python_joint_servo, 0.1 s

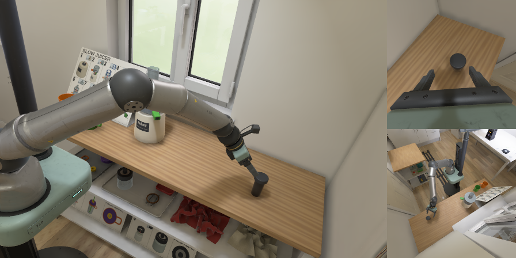R joints -24 52 32 81 -77 26 -113, 605 505 134, 55 37 -75, 56 -83 0, 86. Torso joints 474. Camera 656 -303 749, -29 79 -54, 89 43 14
arm.servo_j([-0.421, 0.902, 0.561, 1.407, -1.339, 0.462, -1.980])
arm.gripper.move(0.086)
torso.move(0.474)

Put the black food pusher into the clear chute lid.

arm.servo_j([-0.393, 0.968, 0.570, 1.326, -1.329, 0.433, -2.065])
